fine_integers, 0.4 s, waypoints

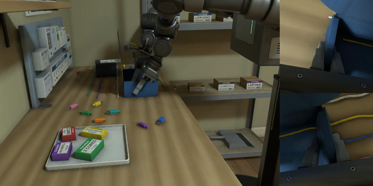R 593 -148 23, 39 6 -92, 13 -99 -1, 28. L 566 51 29, 55 7 -83, 14 -99 0, 9. Base. Camera 489 1053 371, 6 -94 -33, -100 -5 -2
59257,-14780,2273,-30353,-1956,-6215,2777,56589,5096,2921,-29638,-2020,-8973,917,0,0,0

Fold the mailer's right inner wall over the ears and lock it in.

59649,-15876,2243,-30430,-1982,-6080,1565,57020,5473,1361,-29240,-2173,-9985,0,-4,0,4
